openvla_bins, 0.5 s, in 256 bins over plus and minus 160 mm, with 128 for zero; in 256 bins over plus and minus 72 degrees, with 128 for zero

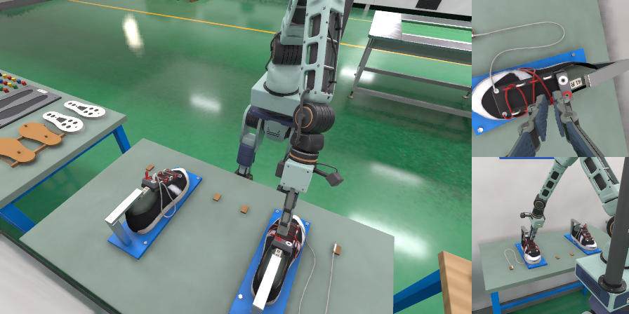R 125 176 597, -16 93 33, -40 24 -88, 12. Base. Camera 698, 2 -71 -71

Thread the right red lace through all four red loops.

120 127 132 129 127 132 22 128 128 128
